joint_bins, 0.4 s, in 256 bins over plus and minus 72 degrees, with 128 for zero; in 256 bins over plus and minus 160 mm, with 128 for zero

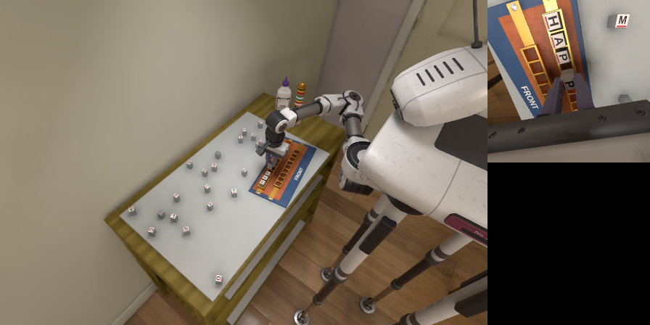R joints 65 93 -77 136 102 -96 -27, 565 21 89, 0 0 -100, 99 17 0, 19. Torso joints 687. Base. Camera 191 680 967, 40 -51 -76, -78 -63 1

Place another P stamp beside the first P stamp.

127 128 128 129 128 128 129 1 128 128 128 128
